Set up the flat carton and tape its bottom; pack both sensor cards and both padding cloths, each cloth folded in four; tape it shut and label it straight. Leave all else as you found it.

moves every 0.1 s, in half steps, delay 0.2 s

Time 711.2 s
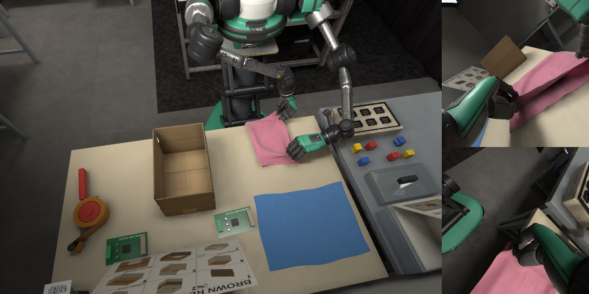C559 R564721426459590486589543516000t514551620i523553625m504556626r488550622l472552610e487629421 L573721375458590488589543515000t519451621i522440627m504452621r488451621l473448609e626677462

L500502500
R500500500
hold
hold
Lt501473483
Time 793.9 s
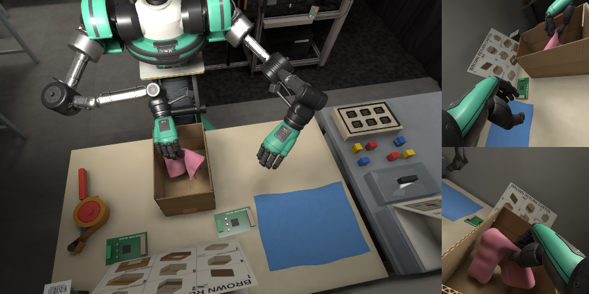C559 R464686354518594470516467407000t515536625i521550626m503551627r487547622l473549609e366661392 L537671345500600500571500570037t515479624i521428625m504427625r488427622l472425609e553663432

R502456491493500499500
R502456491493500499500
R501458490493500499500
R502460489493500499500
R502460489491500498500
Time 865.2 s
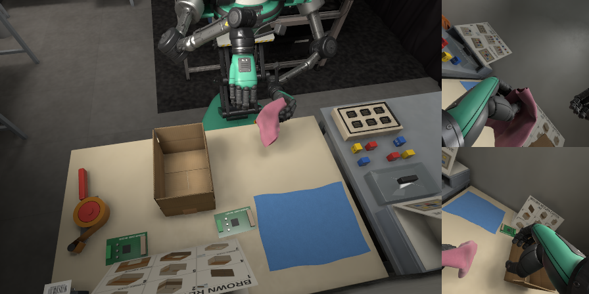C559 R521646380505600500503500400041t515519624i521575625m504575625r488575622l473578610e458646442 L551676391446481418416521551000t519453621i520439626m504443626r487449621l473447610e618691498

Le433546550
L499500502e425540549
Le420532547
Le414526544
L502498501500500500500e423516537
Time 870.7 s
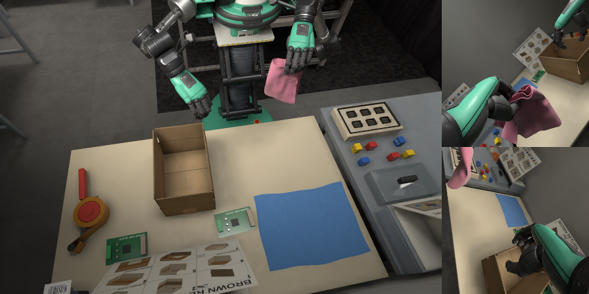C559 R482658381500600500579500438041t515519624i521575625m504575625r488575622l473578610e431653458 L554640409494597478517523596000t520454621i520439626m504444625r487449621l473447610e609664469

R494500500 L490488505522480506500l500501500e496452483
R494502500500498500500 L490490505520480507500t501472483m501512494r500501500e496454486
L490490502520480507500i499527488e501452487
R497498500500498500500 L490490502520482507500e505446491
R499502502500498500500 L493492502519484506500e508448494
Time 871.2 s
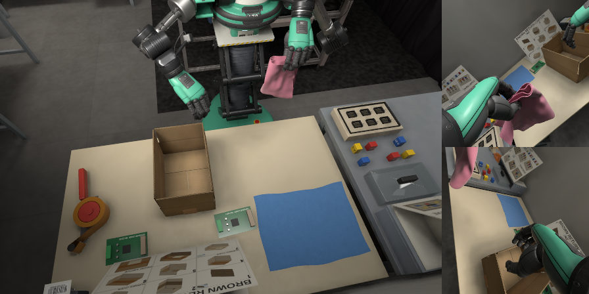C559 R481658381500600500580500440041t515519624i521575625m504575625r488575622l473578610e430653458 L552638411491600496498504600000t520453621i520438626m504444625r487449621l473448610e608652464

R497500500500498500500 L493492502515486505500e508454497
R499500502500498500500 L496496502512488505500e504468498
L496496502507492504500
hold
hold
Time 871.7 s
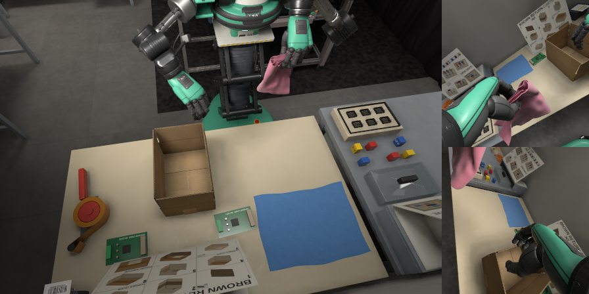C559 R480658381500600500581500442041t515519624i521575625m504575625r488575622l473578610e430653458 L550636412486599509484488598000t520454621i521439627m504444625r487450621l473448610e610640463

hold
hold
L500500500501500498500
hold
hold
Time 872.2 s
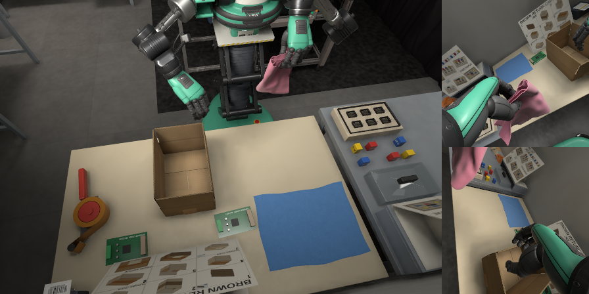C559 R480658381500600500581500442041t515519624i521575625m504575625r488575622l473578610e430653458 L549636412485598511483487598000t520454621i521439627m504444625r487450621l473448610e610640463

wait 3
B501498500
B504491500
B508482500
B513473500
B517464500
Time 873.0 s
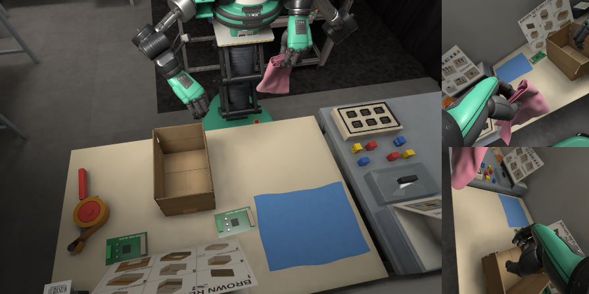C559 R480658381500600500581500442041t515519624i521575625m504575625r488575622l473578610e429653458 L549636412486598511483487598000t520454621i521439627m504444625r487450621l473448610e608640462

L494500495 B520456500
B523450500
B526445500
B528440500
B529437500
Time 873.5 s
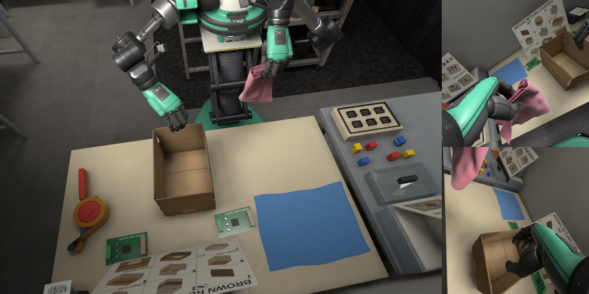C559 R461658368500600500581500442041t515519624i521575625m504575625r488575622l473578610e411653445 L531636399486598511483487598000t520454621i521439627m504444625r487450621l473448610e590640449

B530435500
B531434499
B530435499
B529438500
B527442500
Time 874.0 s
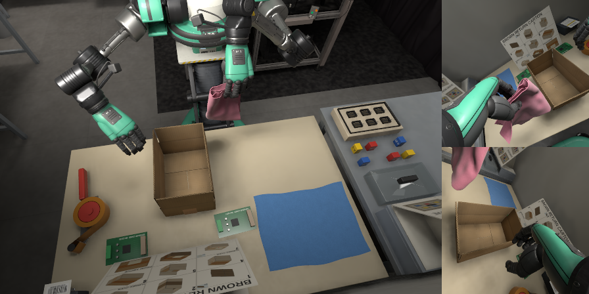C559 R431658348500600500581500442041t515519624i521575625m504575625r488575622l473578610e382653425 L501636378486598511483487598000t520454621i521439627m504444625r487450621l473448610e561640429

B525447500
B521453500
B518461500
B515469500
B511478500
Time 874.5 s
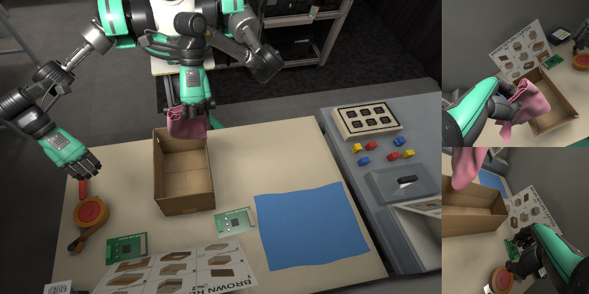C559 R405659329501600500581500442041t515519624i521575625m504575625r488575622l473578610e355653407 L474636360486598511483486598000t520454621i521439627m504444625r487450621l473448610e534640411

B506486500
hold
hold
hold
hold
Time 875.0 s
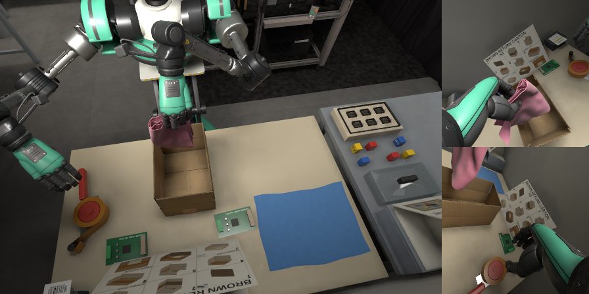C559 R395659323501600501581500442041t515519624i521575625m504575625r488575622l473578610e346653400 L464636353486598511483486598000t520454621i521439627m504444625r487450621l473448610e525640404

hold
hold
hold
hold
hold
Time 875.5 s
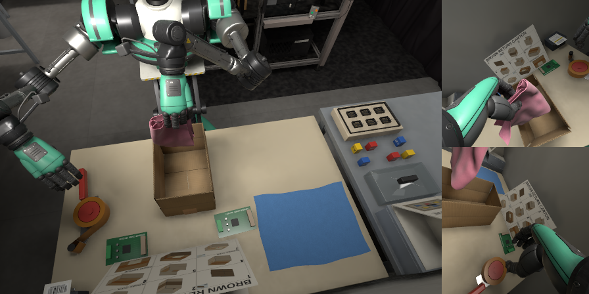C559 R395658323500600500581500442041t515519624i521575625m504575625r488575622l473578610e346653400 L465636353486598511483487598000t520454621i521439627m504444625r487450621l473448610e525640404

hold
hold
hold
hold
hold
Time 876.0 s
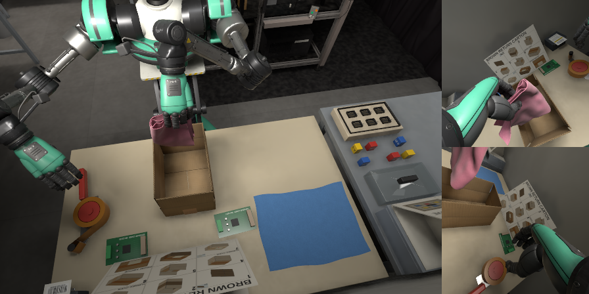C559 R396658323500600500581500442041t515519624i521575625m504575625r488575622l473578610e346653400 L465636354486598511483487598000t520454621i521439627m504444625r487450621l473448610e525640404

hold
hold
hold
hold
hold
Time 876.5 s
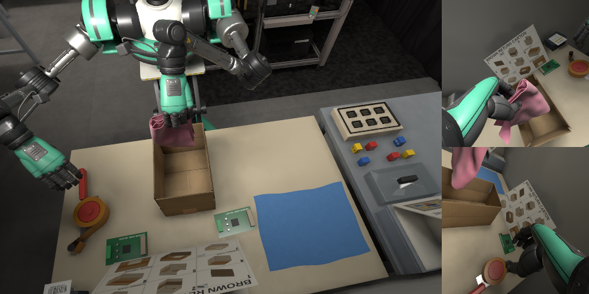C559 R396658323500600500581500442041t515519624i521575625m504575625r488575622l473578610e346653400 L465636354486598511483487598000t520454621i521439627m504444625r487450621l473448610e525640404

L500508503
L500518506e516502506
L499530507502500501500e523502510
L501536508e528500511
L499540510503500500500e529500512
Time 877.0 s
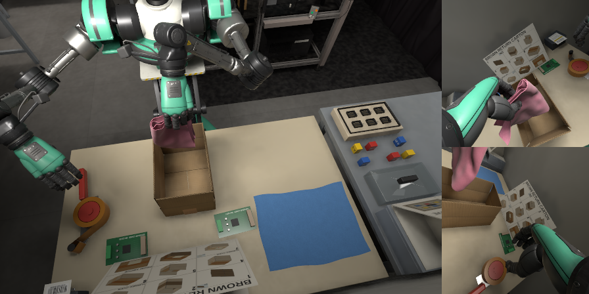C559 R396658323500600500581500442041t515519624i521575625m504575625r488575622l473578610e346653400 L465638354486598511483487598000t520454621i521439627m504444625r487450621l473448610e526640405

L501540511503500500500e526498512
L499538510e528496514
L499540510502500501500e529496515
L499542510503500503500e525498514
L499540510e519506511
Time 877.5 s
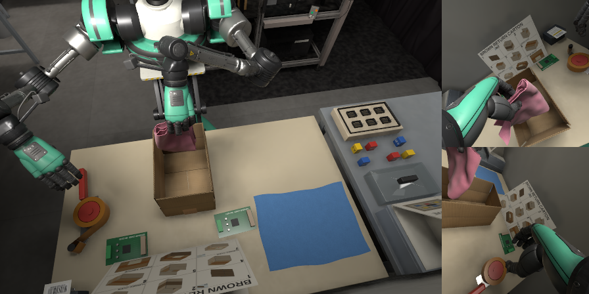C559 R396658323500600500581500442041t515519624i521575625m504575625r488575622l473578610e346653400 L465649357486598513483485597000t520454621i521439627m504444625r487450621l473448610e533640408

L498540511503500500500
L498540511503500500500
L498538511
L499540513502500501500
L499540513503500500500
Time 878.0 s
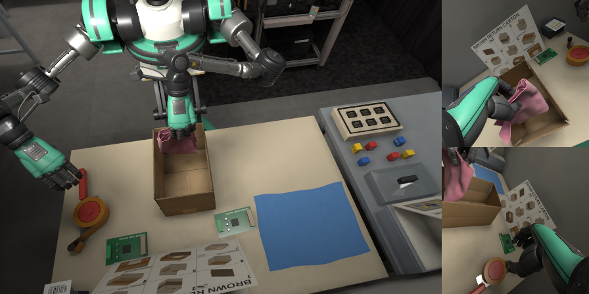C559 R396658323500600500581500442041t515519624i521575625m504575625r488575622l473578610e346653400 L464660360485598515484482597000t520454621i521439627m504444625r487450621l473448610e538642410

L498540511503500500500
L497540513
L497540513502500501500
L498540511
L499540510503500500500
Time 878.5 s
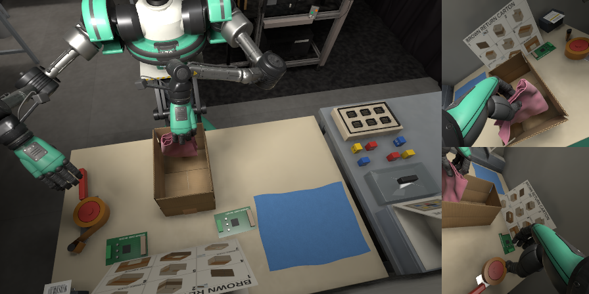C559 R396658323500600500581500442041t515519624i521575625m504575625r488575622l473578610e346653400 L464670363485597517484481597000t520454621i521439627m504444625r487450621l473448610e540648413

L499540510503500500500
L498540509504500501500
L499538507504500501500
L500532506504500501500
L499524504
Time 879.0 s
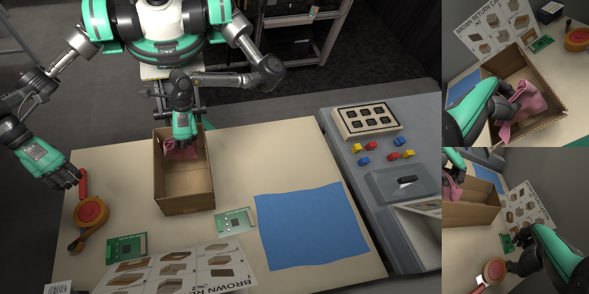C559 R396658323500600500581500442041t515519624i521575625m504575625r488575622l473578610e346653400 L463681365484597520484478596000t520454621i521439627m504444625r487450621l473448610e541653415

L500516503e503500503
L500508503
hold
hold
L500500500
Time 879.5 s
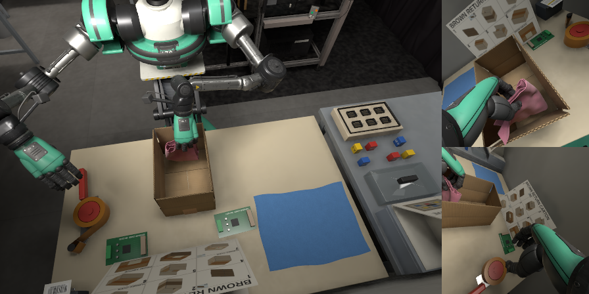C559 R396658323500600500581500442041t515519624i521575625m504575625r488575622l473578610e346653400 L463686366484596521484476596000t520454621i521439626m504444625r487450621l473448610e542655416

hold
hold
hold
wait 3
L500500497503500500500
L501502493
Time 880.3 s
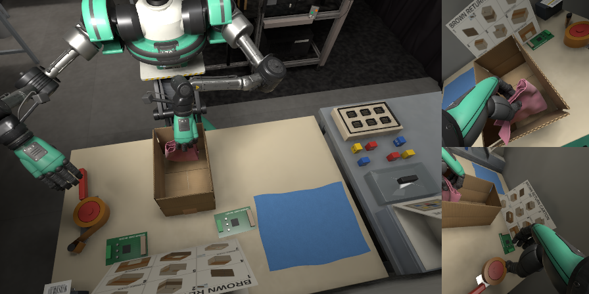C559 R396658323500600500581500442041t515519624i521575625m504575625r488575622l473578610e346653400 L463686366484596521484476596000t520454621i521439626m504444625r487450621l473448610e542655416

L501504490
L502506489
L504506490
L502504491503500500500
L502504491
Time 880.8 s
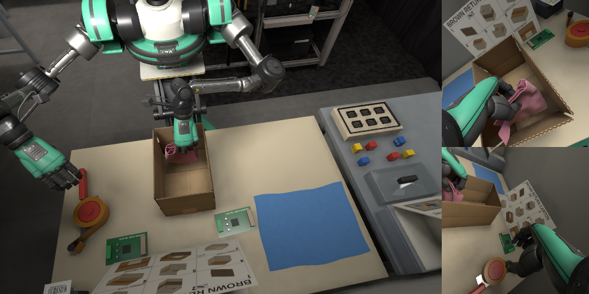C559 R396658323500600500581500442041t515519624i521575625m504575625r488575622l473578610e346653400 L463687364484596522484475596000t520454621i521439626m504444625r487450621l473448610e541655416

L501504490
L501506490502498501500
L502506489
L502504489
L501504490501500498500
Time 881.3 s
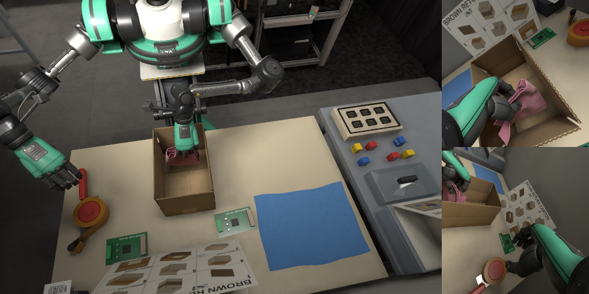C559 R396658323500600500581500442041t515519624i521575625m504575625r488575622l473578610e346653400 L464689361483596524483473595000t520454621i521439626m504444625r487450621l473448610e540656415

L502504491
L502504491502500501500
L504506490502500501500
L504506490
L501504490
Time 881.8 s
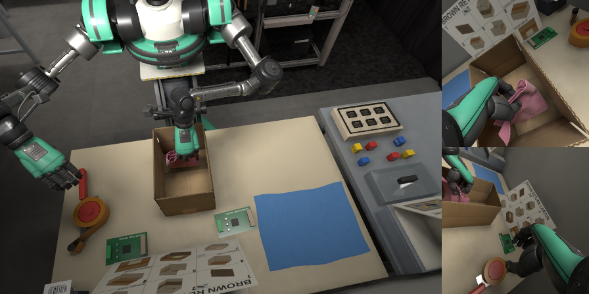C559 R396658323500600500581500442041t515519624i521575625m504575625r488575622l473578610e346653400 L464690359483595525483472595000t520454621i521439626m504444625r487450621l473448610e539656415

L501504490
L502504489502500501500
L504504490
L502504491
L501506490501500498500
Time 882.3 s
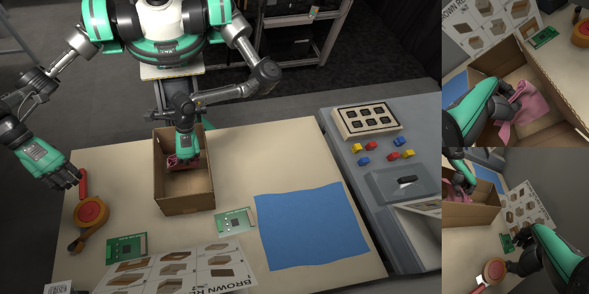C559 R396658323500600500581500442041t515519624i521575625m504575625r488575622l473578610e346653400 L465691356483595527484471594000t520454621i521439626m504444625r487450621l473448610e538656414

L501506490
L502504489
L504504490502500501500
L502506491
L502506491
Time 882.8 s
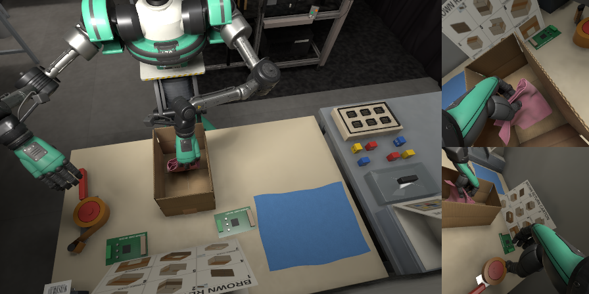C559 R396658323500600500581500442041t515519624i521575625m504575625r488575622l473578610e346653400 L465693353483595527483470594000t520454621i521439626m504444625r487450621l473448610e537656413

L501506490
L501504490502500501500
L502506491503500500500
L502506491
L504506490
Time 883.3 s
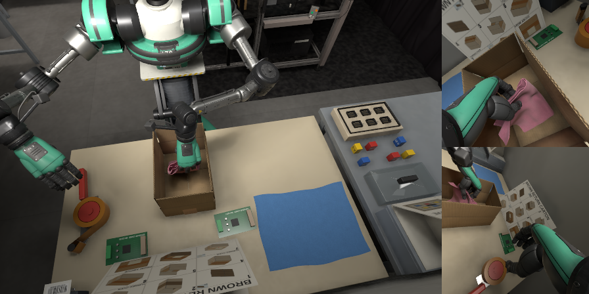C559 R396658323500600500581500442041t515519624i521575625m504575625r488575622l473578610e346653400 L465694350483594529484468593000t520454621i521439626m504444625r487450621l473448610e536657413

L504506490502500501500
L502506491
L502506491
L501506490
L501506490503500500500
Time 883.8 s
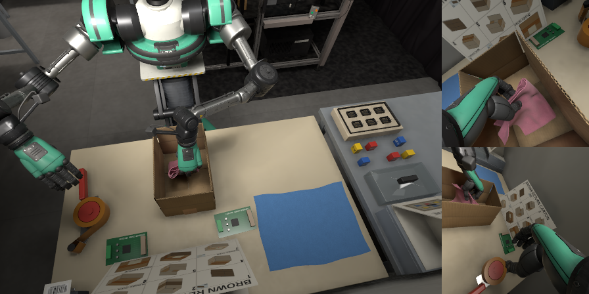C559 R396658323500600500581500442041t515519624i521575625m504575625r488575622l473578610e346653400 L466696348483594530484467593000t520454621i521439626m504444625r487450621l473448610e535657412

L501506493
L502506491
L502508491
L502506491502500501500
L502506491
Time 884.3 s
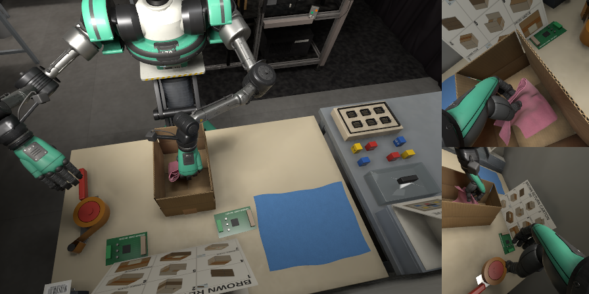C559 R396658323500600500581500442041t515519624i521575625m504575625r488575622l473578610e346653400 L466698345483593531484466593000t520454621i521439626m504444625r487450621l473448610e533657411

L502506491
L501508493501500498500
L501508493
L501508493502500501500
L502508491
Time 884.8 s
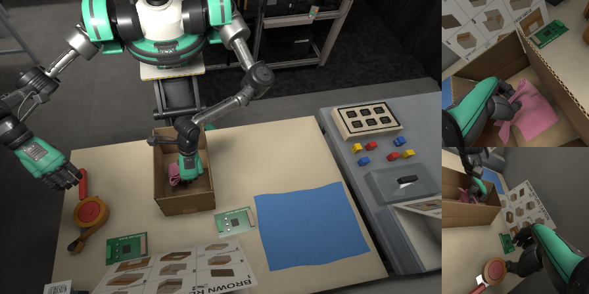C559 R396658323500600500581500442041t515519624i521575625m504575625r488575622l473578610e346653400 L467700343483593533484464592000t520454621i521439626m504444625r487450621l473448610e532658411

L502508491
L502506491
L501508493
L501508493498500499500
L501508493
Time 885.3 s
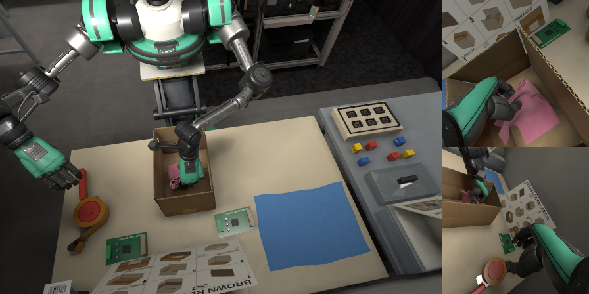C559 R396658323500600500581500442041t515519624i521575625m504575625r488575622l473578610e346653400 L467702341482593533484464592000t520454621i521439626m504444625r487450621l473448610e530658410

L501508493
L502508494
L502510494
L502510494
L501510493
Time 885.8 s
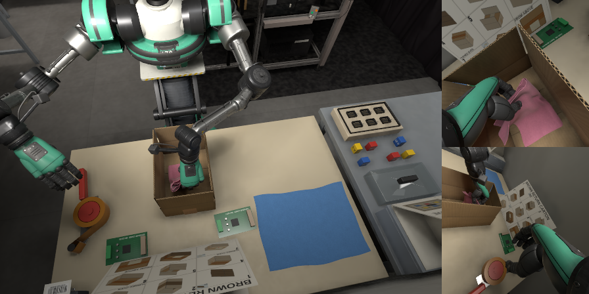C559 R396658323500600500581500442041t515519624i521575625m504575625r488575622l473578610e346653400 L467704339482593533484464592000t520454621i521439626m504444625r487450621l473448610e529659410

L501508493
L501508493e498496499
L502508494e498496499
L502508494497498500500e498498499
L500510494
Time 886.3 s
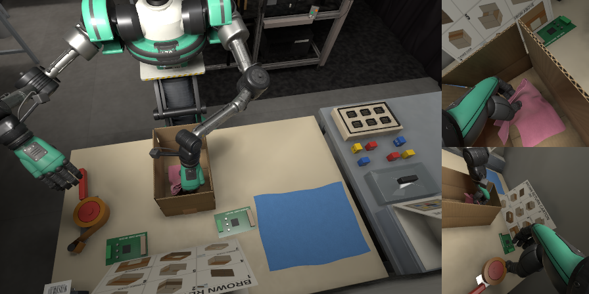C559 R396658323500600500581500442041t515519624i521575625m504575625r488575622l473578610e346653400 L468707337482593533484464592000t520454621i521439626m504444625r487450621l473448610e528659410

L501510496
L501508496
L501506496
hold
hold
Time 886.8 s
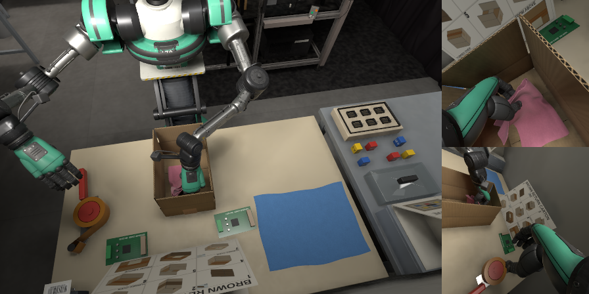C559 R396658323500600500581500442041t515519624i521575625m504575625r488575622l473578610e346653401 L468710336482593532484465592000t520454621i521439626m504444625r487450621l473448610e527659410

L500500500
L501502498
L501506498
L500510497498502499500
L500510497
L500510497497500500500
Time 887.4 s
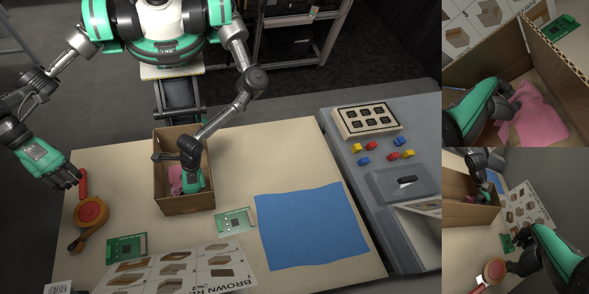C559 R396658323500600500581500442041t515519624i521575625m504575625r488575622l473578610e346653401 L468711335482593532484466592000t520454621i521439626m504444625r487450621l473448610e527660410

L501510498497500500500
L501510498
L501510496498500499500
L501510496497500500500
L500510497497500500500
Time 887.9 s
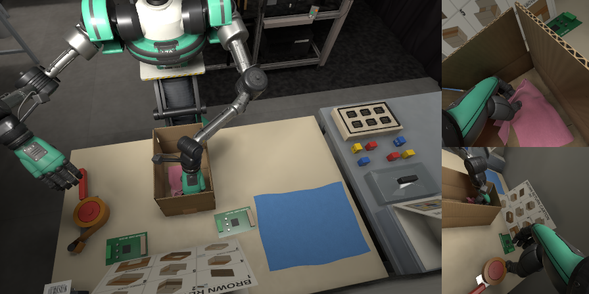C559 R396658323500600500581500442041t515519624i521575625m504575625r488575622l473578610e346653401 L468714334483594530484467593000t520454621i521439626m504444625r487450621l473448610e526661410

L501510498
L500512497498500499500
L500512497
L500510497497500500500
L501510498497500500500
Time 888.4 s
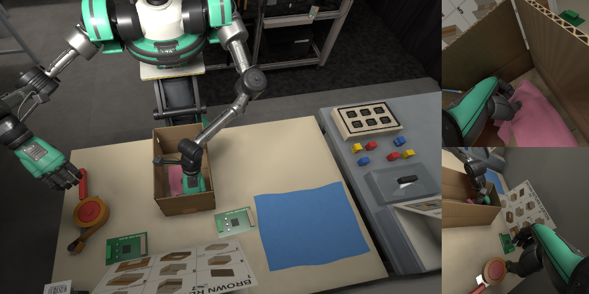C559 R396658323500600500581500442041t515519624i521575625m504575625r488575622l473578610e346653400 L468717333483594528484469594000t520454621i521439626m504444625r487450621l473448610e526662410

L501508498
L501506498498500499500
hold
hold
L500500500
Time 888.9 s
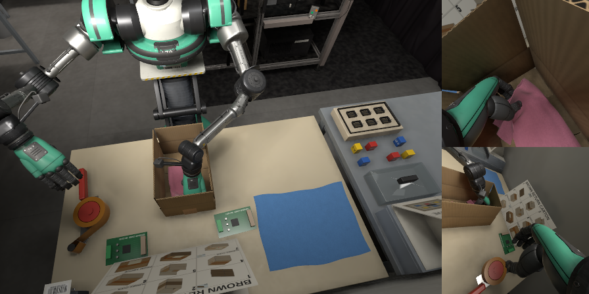C559 R396658323500600500581500442041t515519624i521575625m504575625r488575622l473578610e346653401 L469719332484595527484471594000t520454621i521439627m504444625r487450621l473448610e526663410

hold
hold
hold
hold
L500498500499500502500
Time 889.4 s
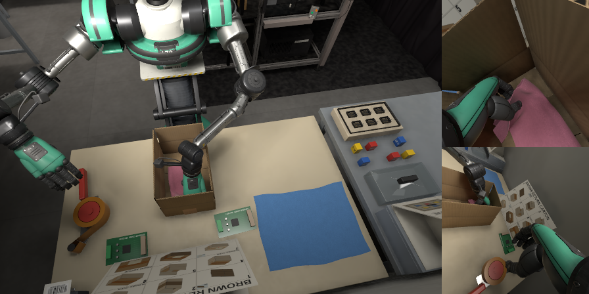C559 R396658323500600500581500442041t515519624i521575625m504575625r488575622l473578610e346653401 L469719332484595527484471594000t520454621i521439627m504444625r487450621l473448610e526663410

L500498500497500500500t499479489i499522492m500509496r500498500l500498500
L500498500496500499500t496499498i499509496m500499498r500491501l499492500
L500500500496500499500t495509503i499504499m500498500r500492500l500495500
L501498498494500500500t494517503i499497499m500492500r500489500l500489500
L500498497494500500500t495514503i500499499m500496500r500496500l500495500
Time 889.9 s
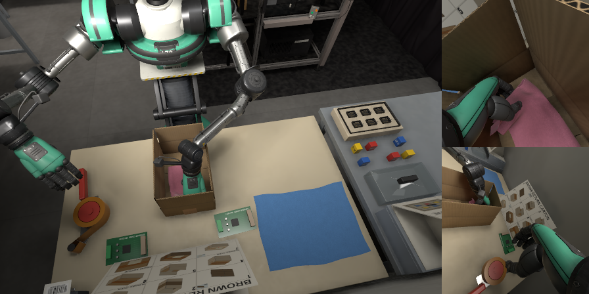C559 R396658323500600500581500442041t515519624i521575625m504575625r488575622l473578610e346653401 L468719332484596525484473595000t520455621i521440626m504443625r487445622l472443610e526663411

L500496497494500500500t498513501i500493500m500493500r500492500l500493500
L500498500496500499500t500502500i500498500m500499500r500498500l500497500
L500498500t501505500i500493500m500494500r500493500l500493500
L500498500498500499500i500495500m500495500r500495500l500493500
hold
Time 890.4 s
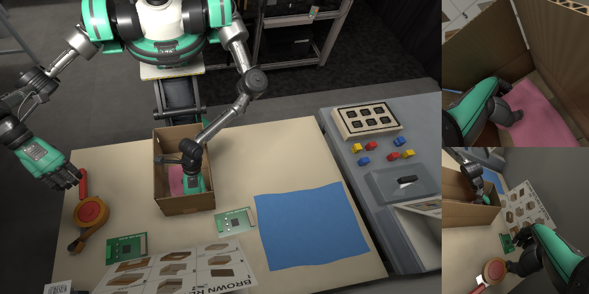C559 R396658323500600500581500442041t515519624i521575625m504575625r488575622l473578610e346653400 L469719331484597520484477596022t514472624i521436625m504436625r487435622l472434610e527663411

hold
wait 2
L500494497494500500500
L501488493492500501500
L504482490489500498500
L502478489484498497500
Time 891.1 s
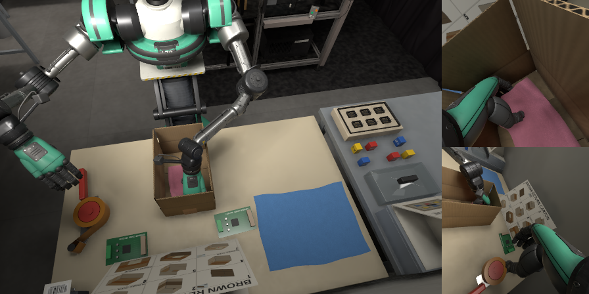C559 R396658323500600500581500442041t515519624i521575625m504575625r488575622l473578610e346653401 L469718331484597519484479596030t515476625i521431625m504430625r487430622l473428610e528663412

L502476491484498497500
L501474496486500498500
L500472497490500499500
L500470500493500499500
L500470500496500499500
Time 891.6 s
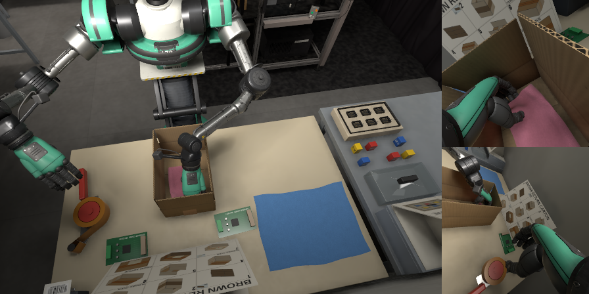C559 R396658323500600500581500442041t515519624i521575625m504575625r488575622l473578610e346653401 L469713328486599507483491598030t515476625i521431625m504431625r487430622l473428610e530663412

L500470500496500499500e508484497
L500470500
L502472501
L500472503503500500500
L499472504504500501500
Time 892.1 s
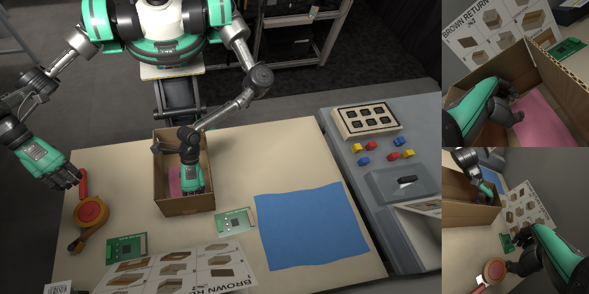C559 R396658323500600500581500442041t515519624i521575625m504575625r488575622l473578610e346653400 L469705328487599502483496598030t515476625i521431625m504431625r487430622l473428610e533660412

L498470506504500501500
L499470507504500501500
L499472507
L498472509504500501500
L499476510
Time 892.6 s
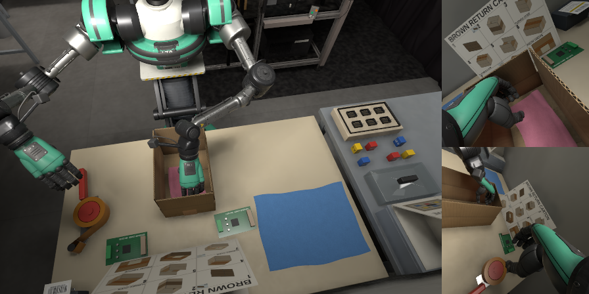C559 R396658323500600500581500442041t515519624i521575625m504575625r488575622l473578610e346653400 L469698329486599505483493598030t515476625i521431625m504430625r487430622l473428610e533657411

L498478509503500500500
L499484507503500500500
L498486506
hold
hold
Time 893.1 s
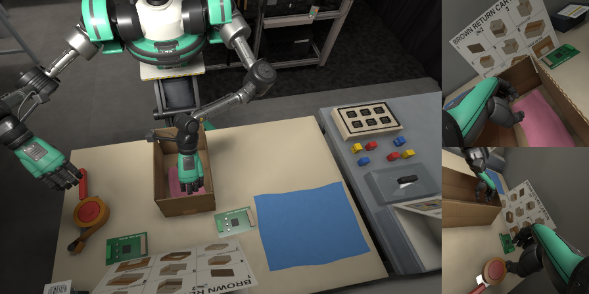C559 R396658323500600500581500442041t515519624i521575625m504575625r488575622l473578610e346653400 L469692332486599507483490598030t515476625i521431625m504430625r487430622l473428610e533655411

hold
R503502500500494500500 L500484506
R507506498500490500500 L499464510
R513510498499484502500 L498446511e504474495
R517514496499480502500 L498438511500502500500e504468493
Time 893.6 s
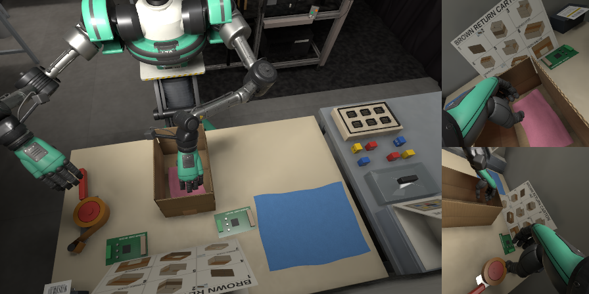C559 R396659323500600500583500444041t515519624i521575625m504575625r488575622l473578610e346653400 L469689333486599508483490598030t515476625i521431625m504430625r487430622l473428610e533654411

R521518494500478500500 L501434508495510493500
R524522494500480500500 L503438505492520485500
R525522493500480500500 L506446502489524482500
R525524493500482500500 L510460504490526484500
R524522494500484500500 L513478503494528489500
